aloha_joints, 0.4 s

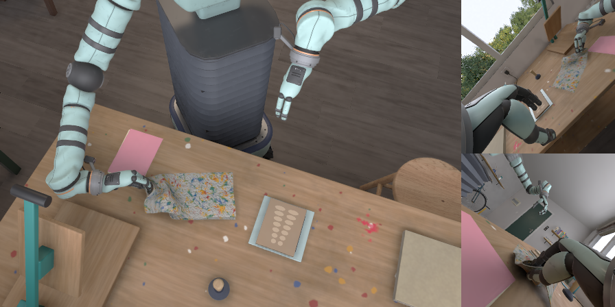R joints 16 43 14 60 152 -109 -63, 444 -405 26, 26 59 -76, 30 70 65, 0, tips 12 30 105, 19 40 105, 5 40 106. L joints 93 44 -73 112 84 -73 70, 471 -30 212, 0 0 -100, -71 71 0, 48, tips 12 -9 104, 18 -69 105, 3 -70 105. Torso joints 218. Camera 888 -377 968, -41 20 -89, 42 91 1
[1.616, 0.766, -1.268, 1.951, 1.474, -1.273, 1.216, 0.59, 0.012, -0.009, 0.104, 0.018, -0.069, 0.105, 0.003, -0.070, 0.105, 0.282, 0.754, 0.236, 1.045, 2.650, -1.901, -1.097, 0.00, 0.012, 0.030, 0.105, 0.019, 0.040, 0.105, 0.005, 0.040, 0.106, 0.218]

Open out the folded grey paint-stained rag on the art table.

[1.615, 0.765, -1.268, 1.948, 1.475, -1.272, 1.214, 0.59, 0.012, -0.009, 0.105, 0.018, -0.070, 0.106, 0.003, -0.070, 0.105, 0.295, 0.731, 0.232, 1.028, 2.617, -1.892, -1.116, 0.00, 0.015, 0.050, 0.098, 0.016, 0.028, 0.100, 0.004, 0.033, 0.103, 0.218]
